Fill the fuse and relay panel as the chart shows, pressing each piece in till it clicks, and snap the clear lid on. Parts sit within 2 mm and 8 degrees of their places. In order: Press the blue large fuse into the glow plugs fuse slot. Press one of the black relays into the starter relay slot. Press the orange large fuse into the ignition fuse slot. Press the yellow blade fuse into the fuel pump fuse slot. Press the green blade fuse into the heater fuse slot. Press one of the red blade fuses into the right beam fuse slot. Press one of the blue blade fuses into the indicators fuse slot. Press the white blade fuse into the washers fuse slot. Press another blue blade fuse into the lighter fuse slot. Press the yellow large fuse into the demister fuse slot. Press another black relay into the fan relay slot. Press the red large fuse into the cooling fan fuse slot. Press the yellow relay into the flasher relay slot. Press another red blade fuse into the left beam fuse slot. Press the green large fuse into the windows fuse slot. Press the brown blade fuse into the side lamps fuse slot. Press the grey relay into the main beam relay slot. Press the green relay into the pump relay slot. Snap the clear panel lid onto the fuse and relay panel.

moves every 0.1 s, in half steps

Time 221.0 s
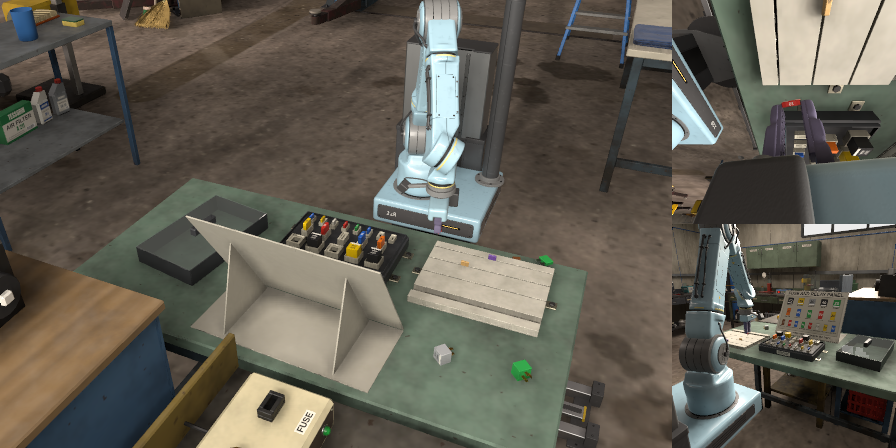C534 R559716569505600500478501403018e559609627

R410502523492512471500e443498518
R414504524493512469500
R420506520491510468500
R428508520489512468500
R439510517489512466500
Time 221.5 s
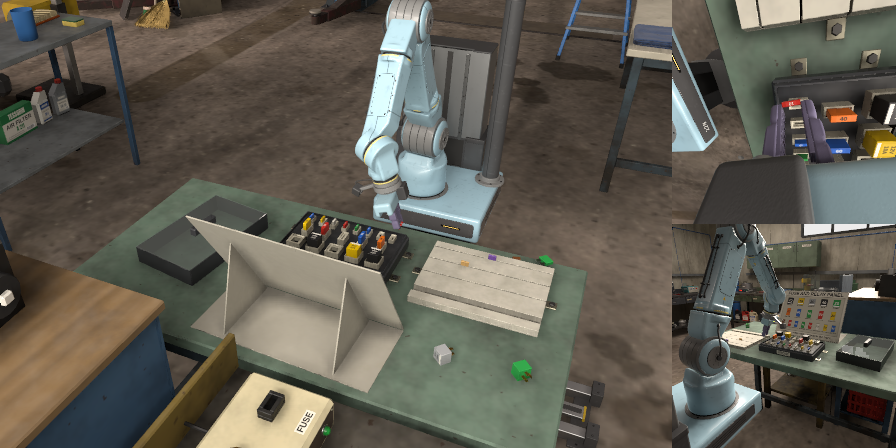C534 R536718575532594489467500406018e542610631

R450516513489512466500
R456516510489512468500
R471512508489510476500
R485506504494506487500
R496504501497502493500
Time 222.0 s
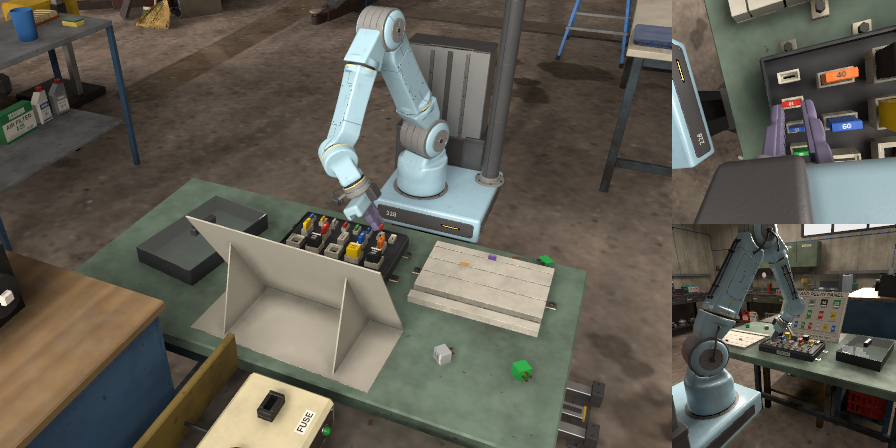C534 R526721578552582477459501409018e527615631

hold
R500500502
hold
R500502500502500502500
R500508500501500504500
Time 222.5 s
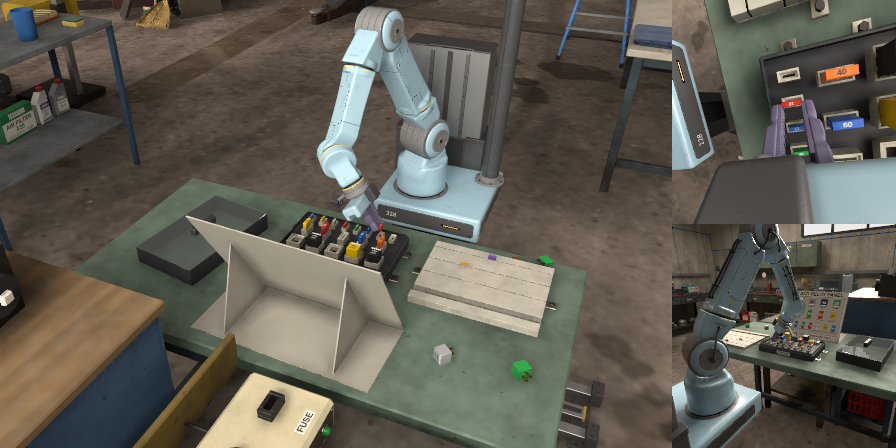C534 R526721578552582477459501409018e526615631

R500516500501500506500
R500516502
R500512500500500502500
R500510500500500502500
R500512500
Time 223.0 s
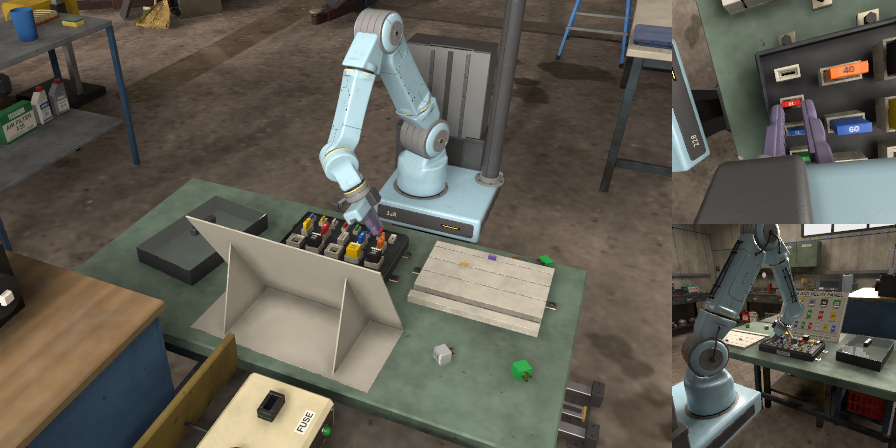C534 R526725578550584477459500409018e525616630

R500514500
R500518500
R502520500
R502518500
R502510500
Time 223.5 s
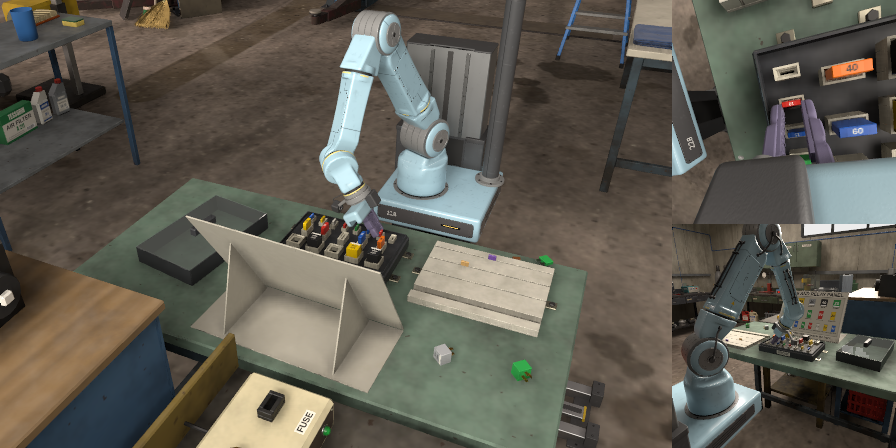C534 R526726578550583476459499409018e524617629

R500506500
hold
hold
R500504500502500500510
R500504500502500500508
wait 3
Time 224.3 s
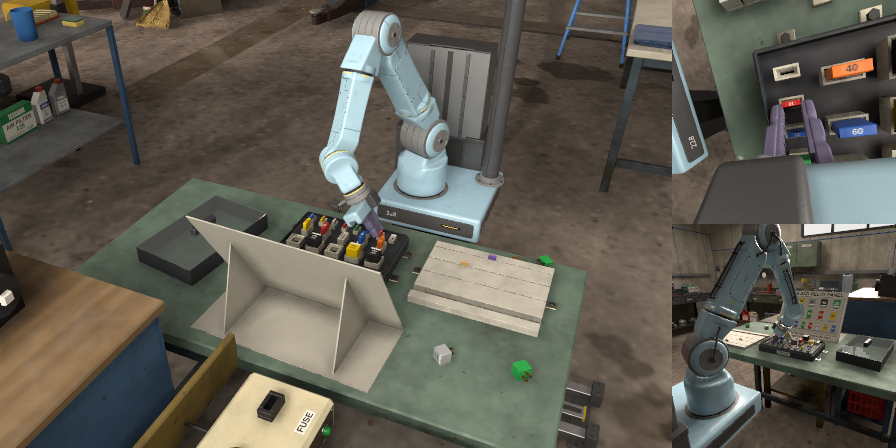C534 R526726578550583477459500409018e524617629

hold
hold
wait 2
R502500500
R502494502
R502480502
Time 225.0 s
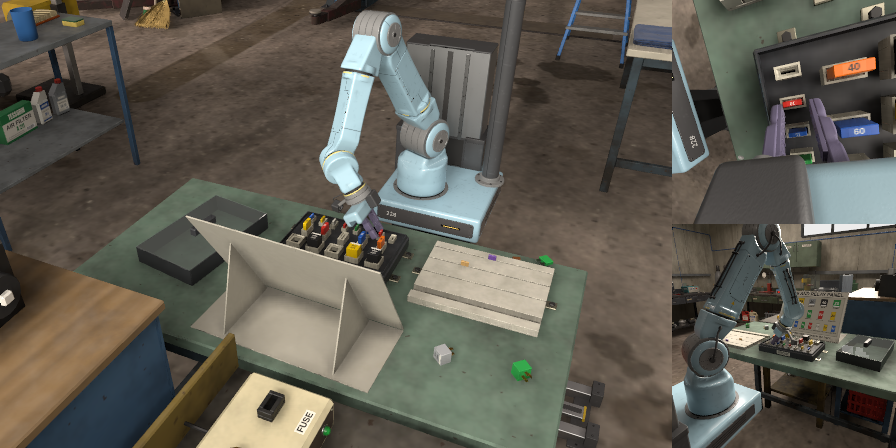C534 R526726578550584477459500409026e525616630

R504468501500498502510
R512462498504494511500
R521462495509490522500
R533466495510484528500
R541474496512482530500
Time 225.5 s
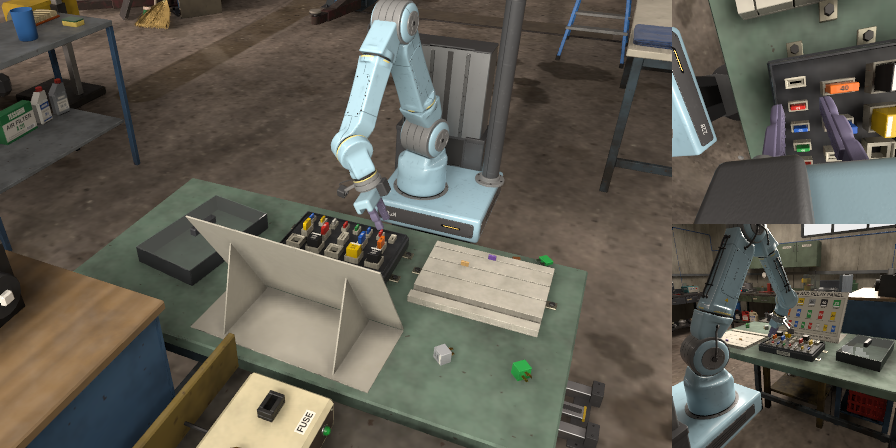C534 R531716577540591485466499406036e537610633

R550482493511482532500
R560490493509482534500
R572498493507482533500
R582502490507482533500
R589504489507484531500
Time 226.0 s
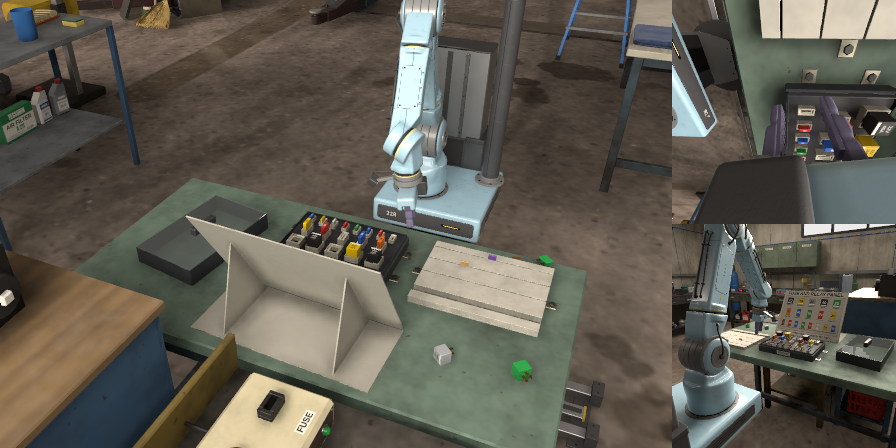C534 R548714575512599498482500402036e553607634

R593504490505484531500
R593506490504486529500
R595508488502486527500
R595508488502486527500
R595508488500486526500
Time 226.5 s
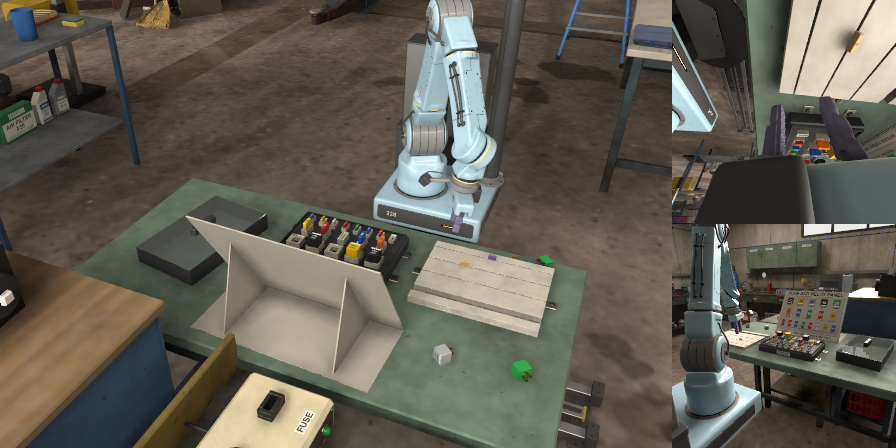C534 R574716572485599501496500400036e569608629

R595510490500488526500
R593512490500488526500e575524471
R595514488500486526500
R597514488498484528500
R593516490498484530500
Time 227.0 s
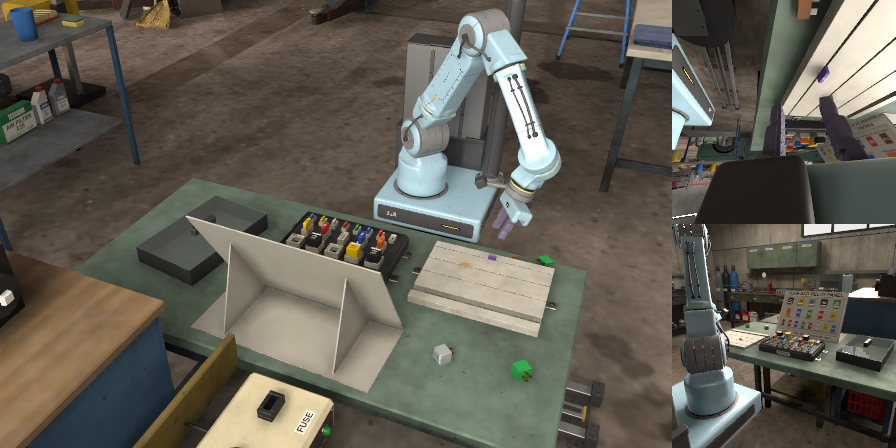C534 R600719569461592497508500400036e589615620

R593518490495484532500
R583522488495484532500
R576522491493482531500
R564522493493482533500
R553524494491482533500
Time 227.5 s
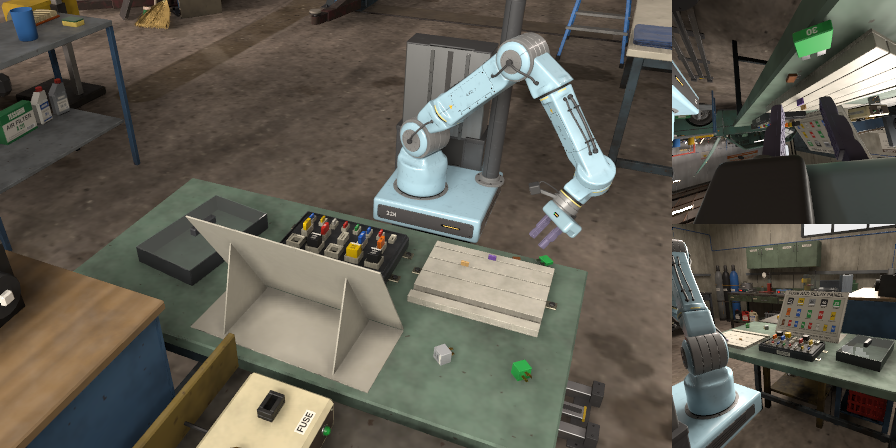C534 R621724567437576485523500403036e613629616

R545526495491482533500
R537524495491482531500
R525518498493486523500
R512510498494492513500
R504504499
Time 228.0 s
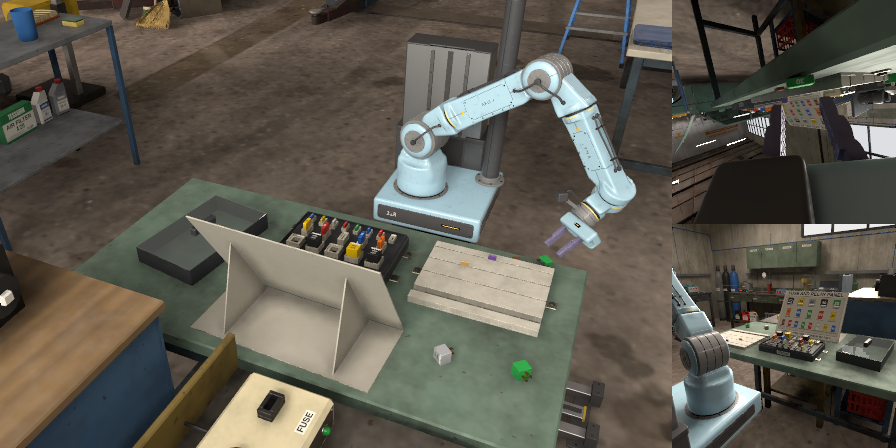C534 R630730566424558471536501407036e628641618

hold
hold
R493510495500502500500
R485520490
R485524490500502500500
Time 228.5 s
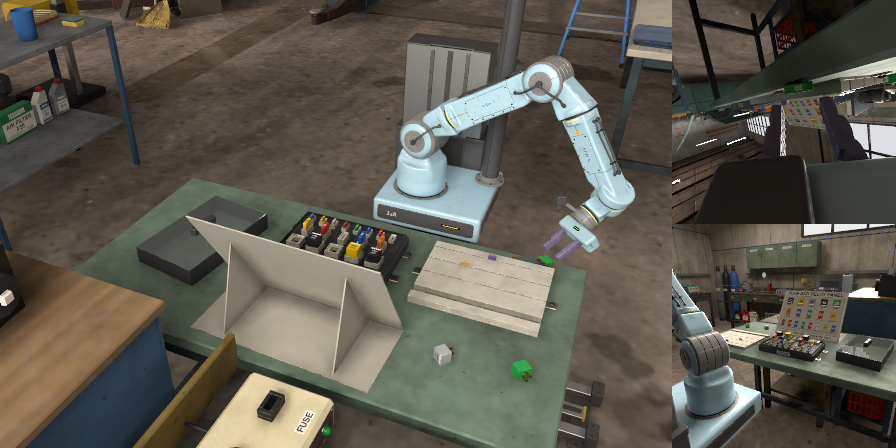C534 R629732564423557471535500406036e629642617

R489520494
R494514497
hold
hold
R500500500500500500464
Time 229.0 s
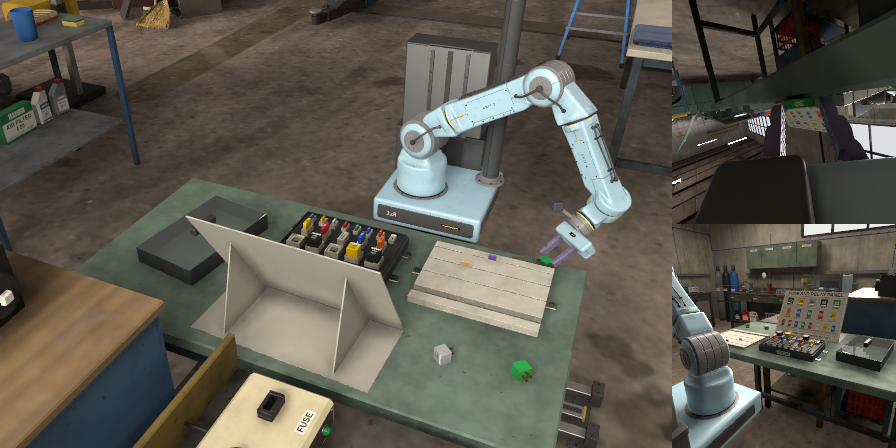C534 R627735563423557472535500406036e629644615

hold
hold
hold
hold
hold
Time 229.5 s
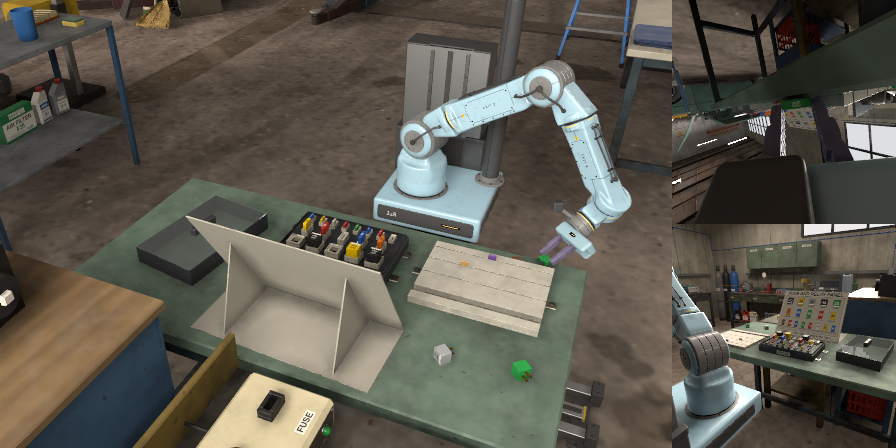C534 R627735563423557472535500406028e629644615

R500488500
R498478502
R488472502503506490500
R475472502507512479500
R461468502510516473500
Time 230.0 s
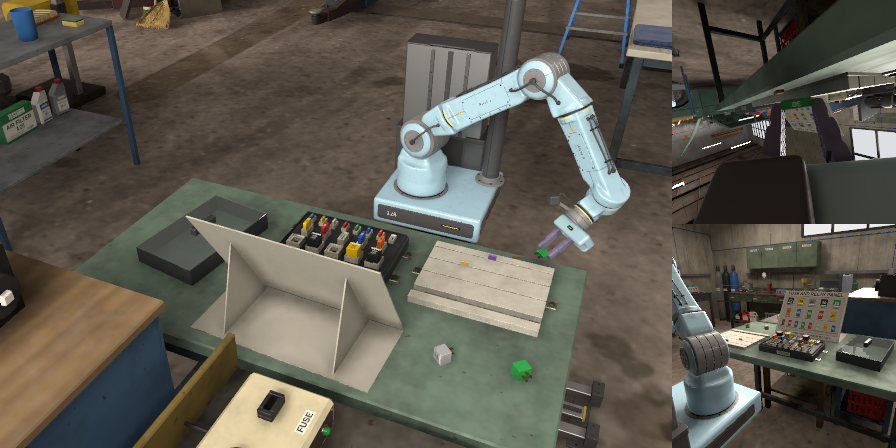C534 R624730564427564476531500405028e623638615

R455466505508516471500
R445464506509516467500
R434466506507518467500
R426468507507518469500
R418470508506516471500
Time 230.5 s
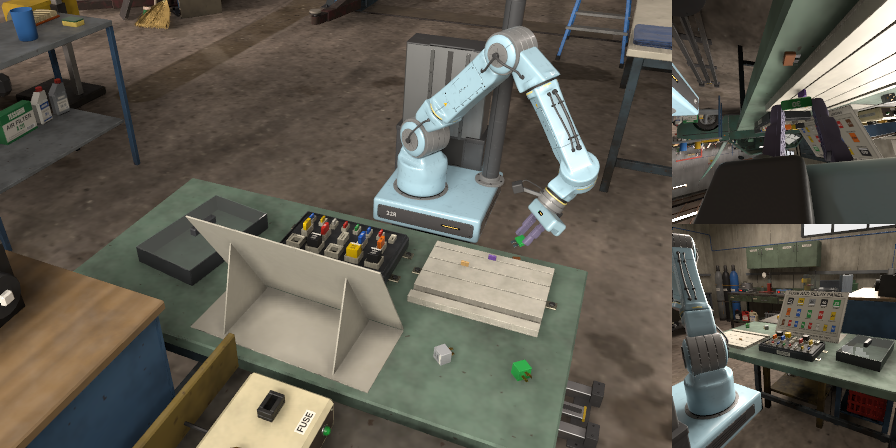C534 R609721565445583491516500401028e600622616

R412472507504514472500
R412476507504514474500
R412478509502514474500
R412480509502512476500
R410480509501510478500
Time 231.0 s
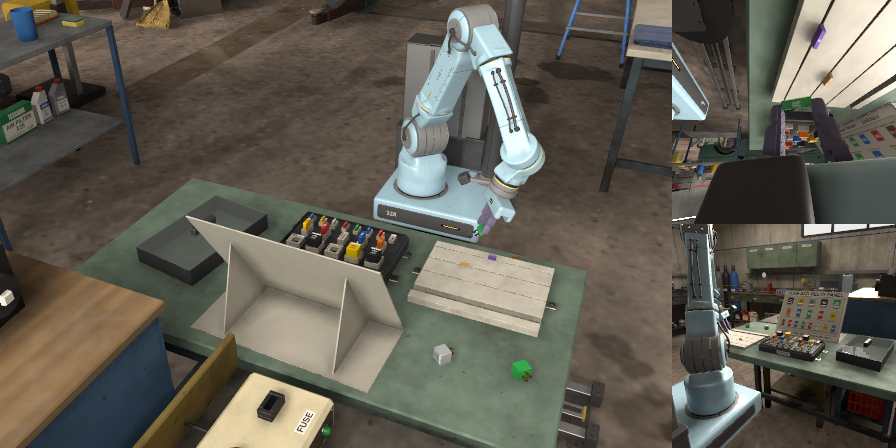C534 R584714568467594499504500400028e578611624

R410482507501510480500
R410484509501512480500
R410486509501512480500
R410486509499510480500
R410486509499510480500
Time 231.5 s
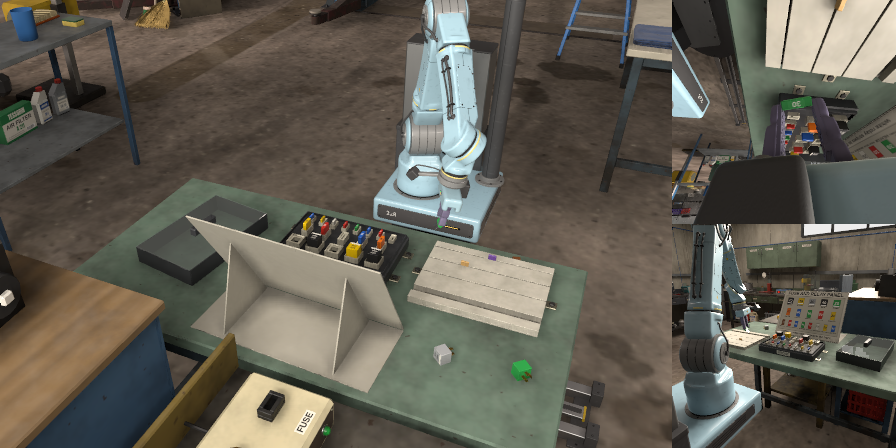C534 R560710570486599502494501400028e564607631

R410486509499512478500
R410488507497512477500
R408490507497512477500
R410492509497512477500e462504500
R410496509496514475500
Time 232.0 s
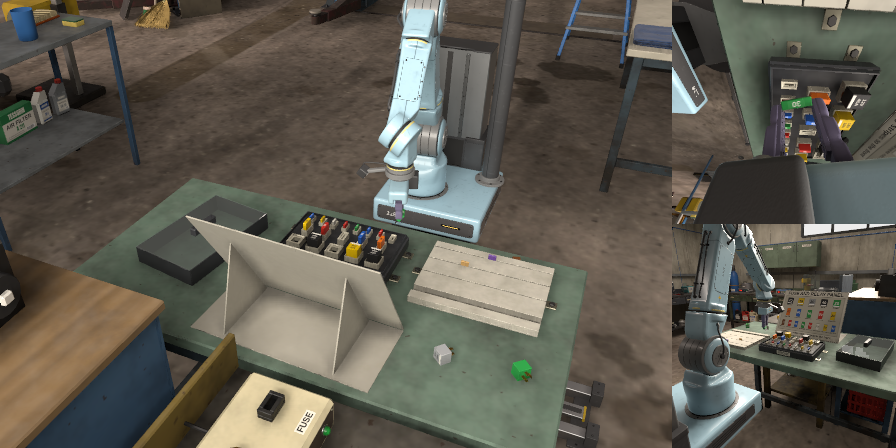C534 R535707572507600500483501401028e552607634

R412500509494514473500
R414508507494514471500
R420514506493516469500
R432522506491516468500
R441526505491516468500
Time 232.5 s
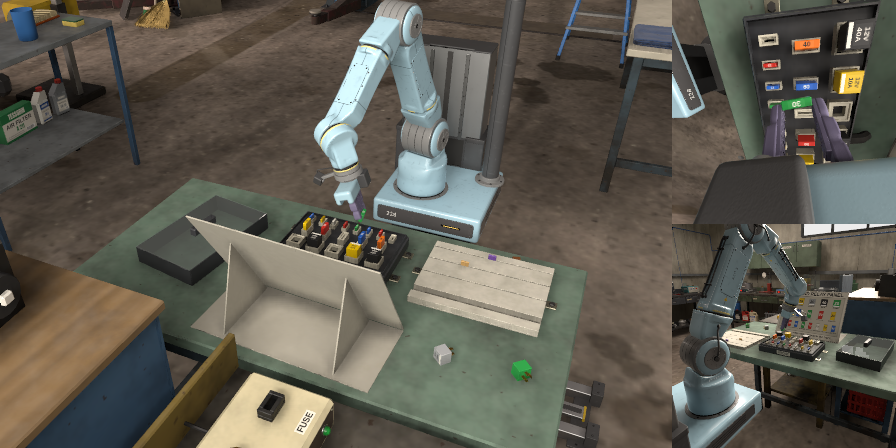C534 R513709575533594491470501405028e535612631

R451532505490518470500
R461534504488516472500
R473526502491512478500
R484514500496506489500
R496504501499502496500
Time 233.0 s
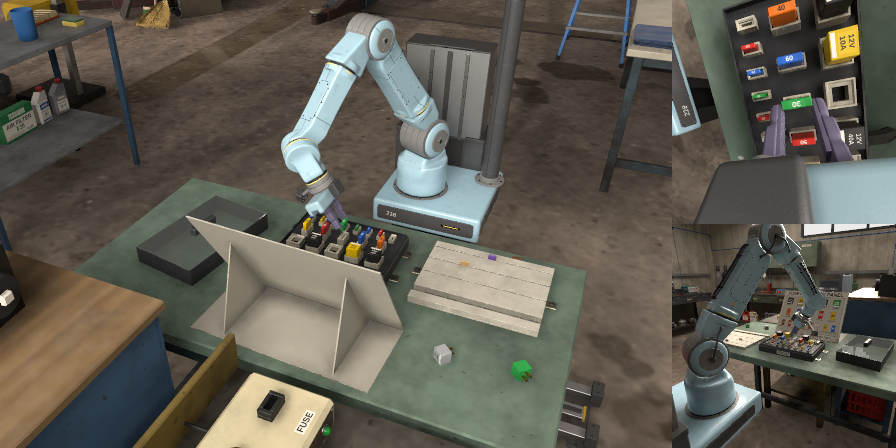C534 R504716575551583479459501409028e520619629

hold
R500500500
hold
R500502500
R500510500498500500500
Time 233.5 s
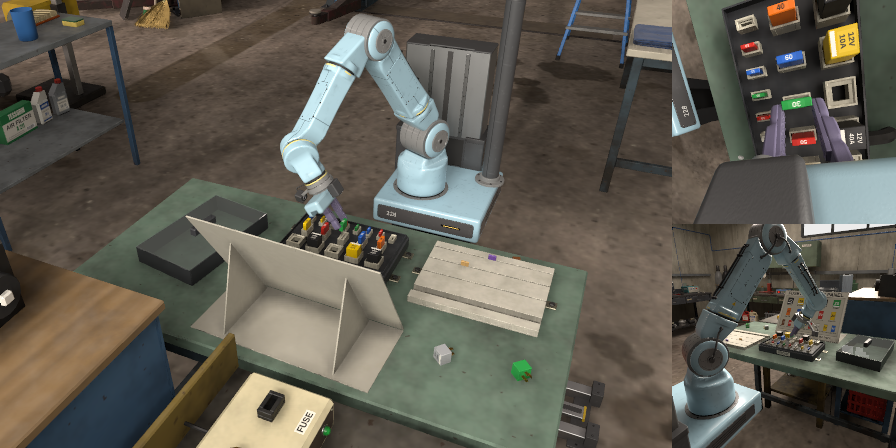C534 R503717575551583478459501409028e520619629

R500516500494500499500
R500516500
R502512500
R502514498
R500518500
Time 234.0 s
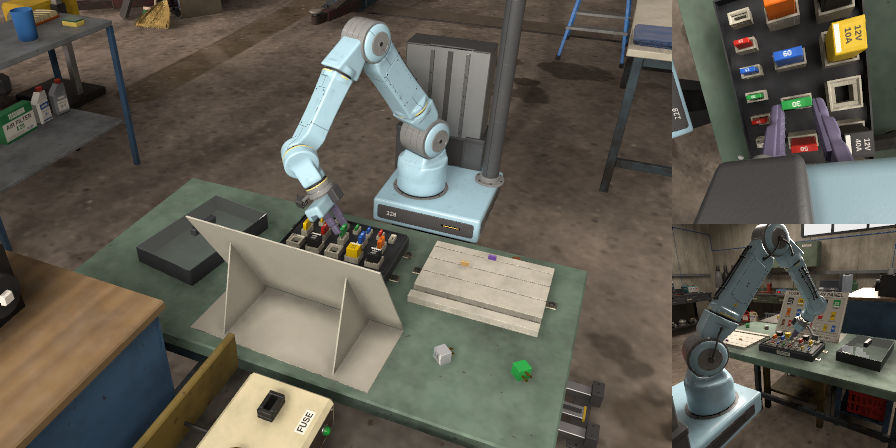C534 R503721575551582476459499409028e518621628

R500522500
R502526498
R502526498e494512483
R502524498
R502516498
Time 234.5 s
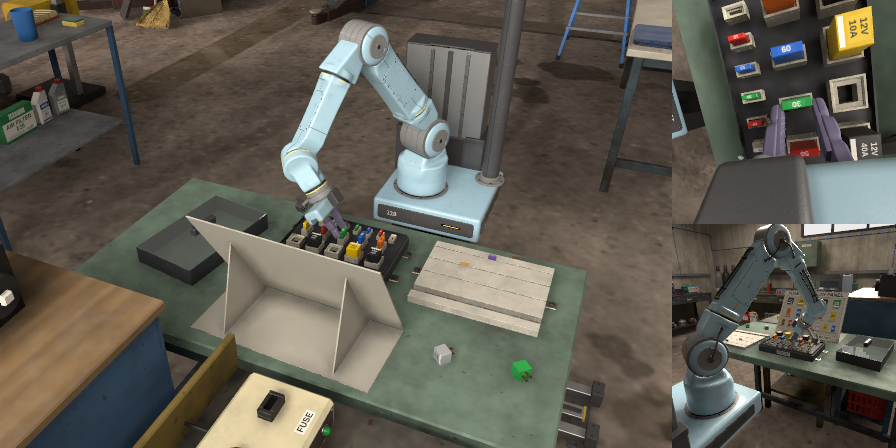C534 R503723575552582475459498409028e516622627

R502508500504500501500
R502506500
hold
hold
R502506500502500500510
R502506500502500500508
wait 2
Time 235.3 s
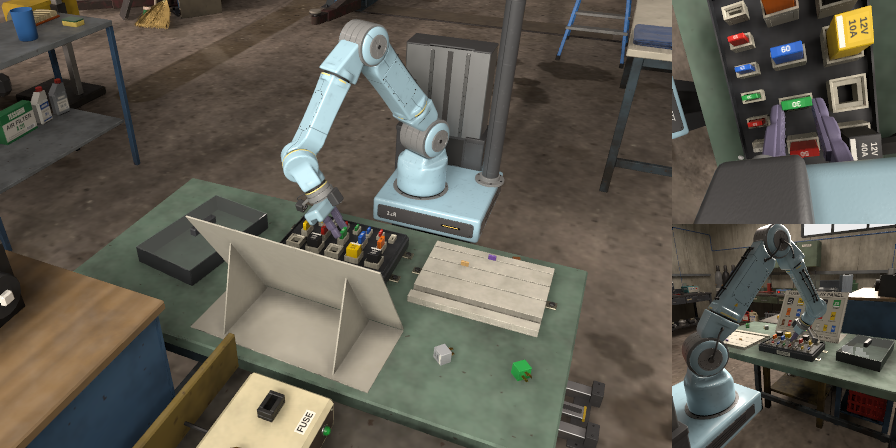C534 R503723575552582475459499409030e516622627

hold
hold
R500498500
R502494502
R502482502
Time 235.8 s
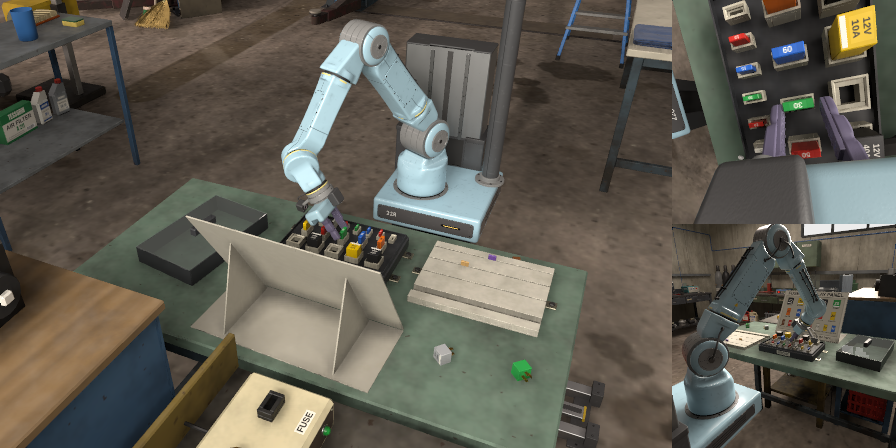C534 R504723576552582476459499409036e517622627

R500466500
R504462499501494504489
R510474499504486511500
R518486499508478517500
R523488497509474522500
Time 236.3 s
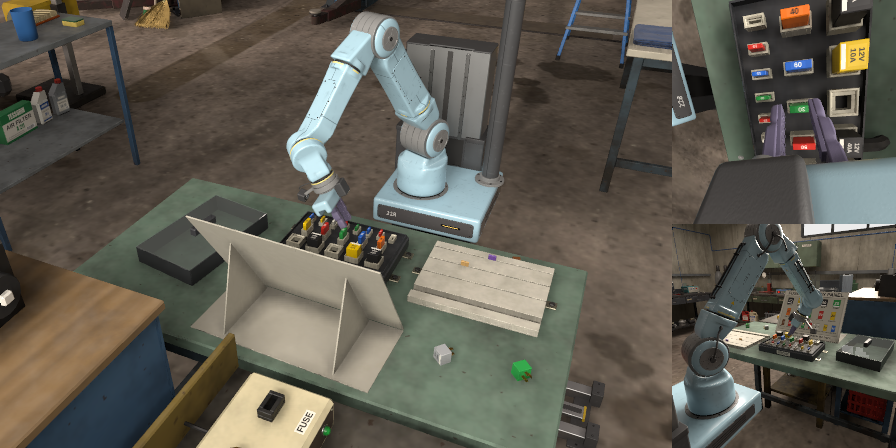C534 R507716575546588485470500405025e523618628

R529488496507472523500
R531490497505470523500
R535490497504470525500
R541492496502472525500
R547492497500472524500
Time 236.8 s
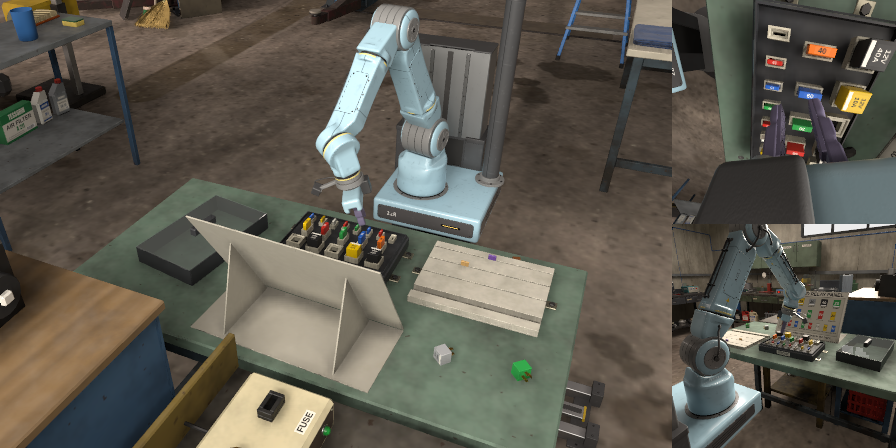C534 R516713574527596499497500400025e535613628

R551494496500470524500
R557496494500470524500
R564496493498472524500
R568498494496472524500
R576502495494470523500
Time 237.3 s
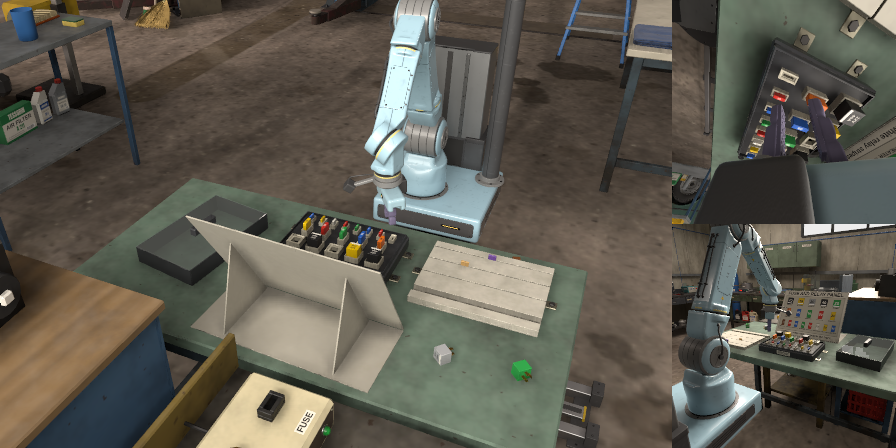C534 R533712573504600502524500403025e548609631

R580506494493470523500
R582506492493472523500
R586508493491472523500
R588510493489472523500
R588510493489472521500
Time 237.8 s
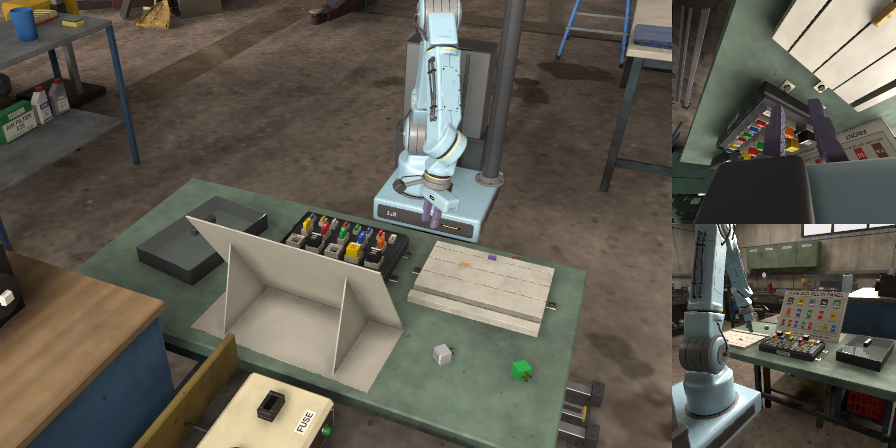C534 R556714571484598491549500413025e561607633

R586512491489472521500
R586514491487470520500
R584514494485470518500
R580514494483472518500
R576514493483472518500e561510497
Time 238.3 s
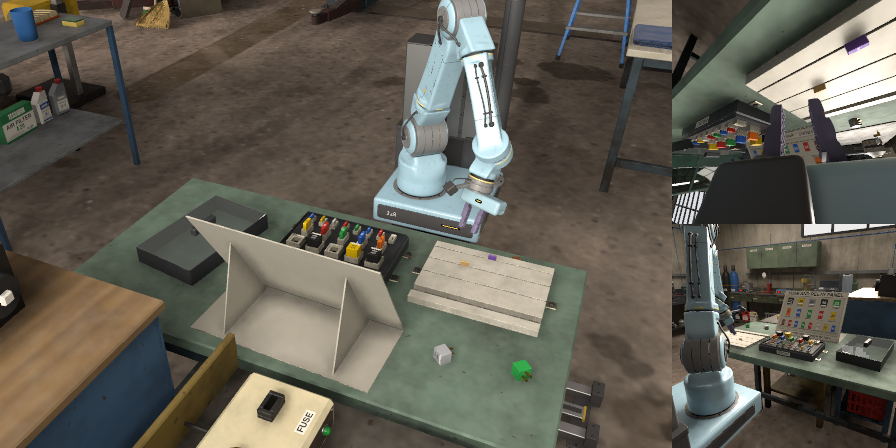C534 R579718568471592472570501429025e575608631

R572516493482472515500
R566516494482472515500
R559518495480470515500
R555518496480470513500
R547518495480472511500
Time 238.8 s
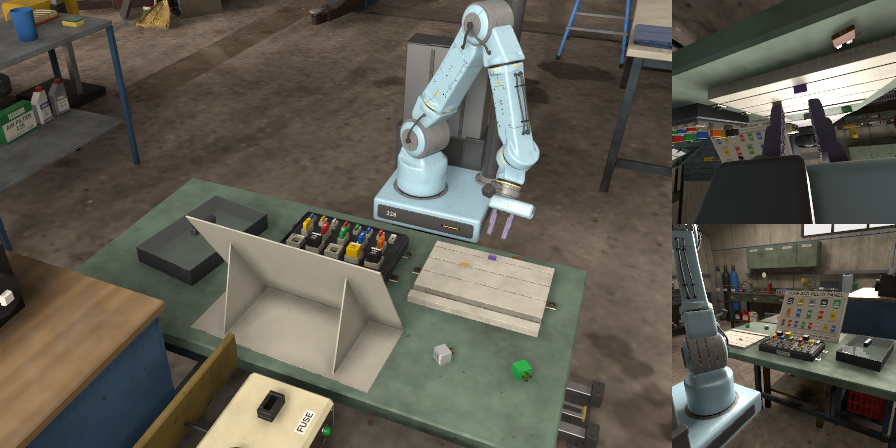C534 R596723567470581449587501450025e590611630

R541518494478472511500
R537518495476470511500
R533518497476470509500
R529520498477472507500
R527520498477470507500
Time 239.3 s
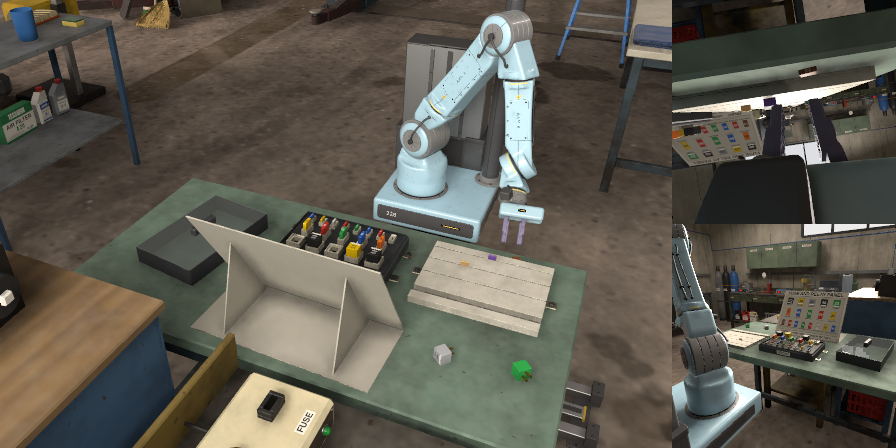C534 R605728566480565427597500474025e602617627

R521516497479474505500
R514512498486484502500
R508506499492492501500
hold
R500502500500498500500
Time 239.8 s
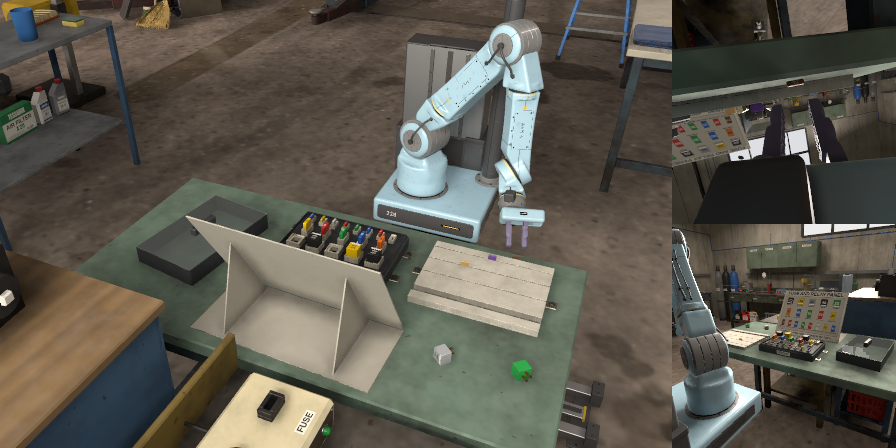C534 R607730566488557419599500485025e607621623

hold
R500500500
R501506494
R504518484
R505524481
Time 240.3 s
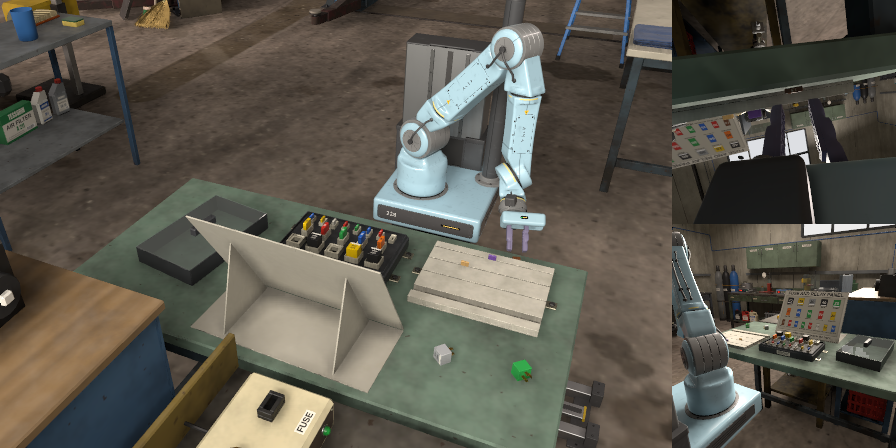C534 R608733564488558419599500485025e608623621

R500520486
R499512492
R500508498
hold
hold
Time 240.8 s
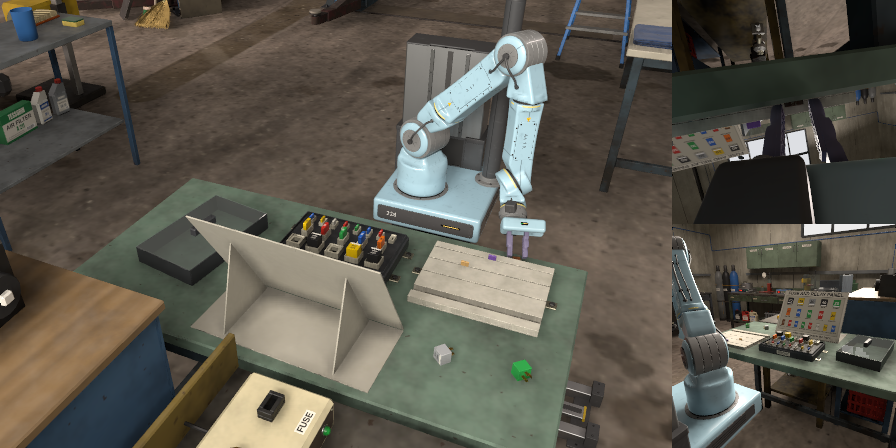C534 R608735562488558419599500485025e609626618

R500500500500500500475
hold
hold
hold
hold
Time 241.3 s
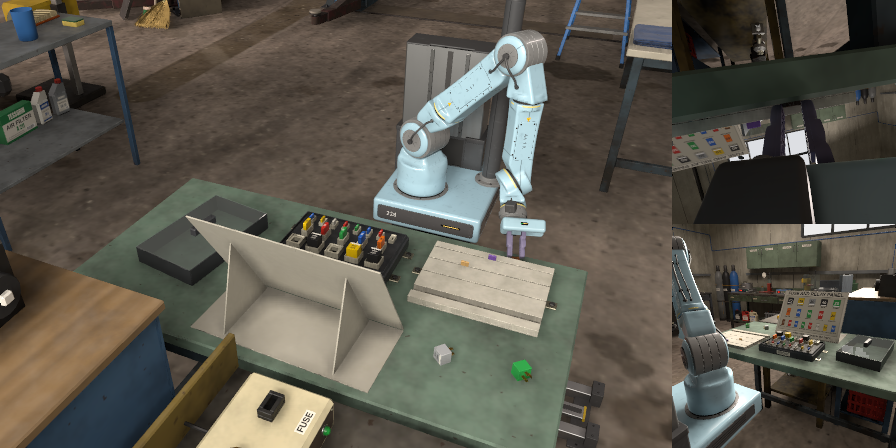C534 R608735562488558419599500485018e609626618

hold
R500480500
R498462500502502500500
R492464501508510499500
R490480501514518498500
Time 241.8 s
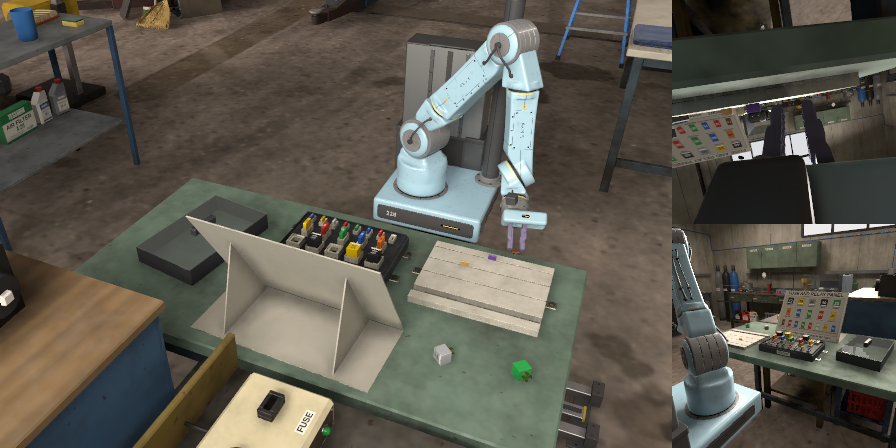C534 R607729562484561422598501481018e605621623

R486486502521526495500
R481484503523530493500
R479484503524530491500
R477486505522528491500
R473486504522528491500
